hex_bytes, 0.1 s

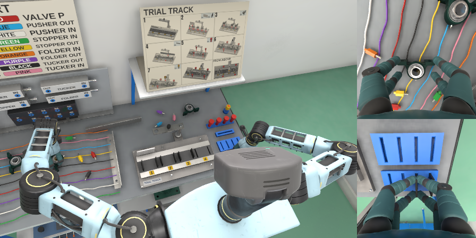R 476 1065 498, 0 100 0, 95 0 31, 0, tips 18 -7 129, 19 6 131, -19 7 131, -19 -7 130. L -386 1052 410, -16 98 -13, -64 0 77, 64, tips 19 40 131, 19 -40 131, -19 -40 131, -19 40 131. Base. Camera 1107, 13 84 52, 99 -15 0

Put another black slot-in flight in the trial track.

81E7867B1800800800FFF8007F780C8008008008008008008008008008008008008008008006DB800800800800800800800800800800800800800800800
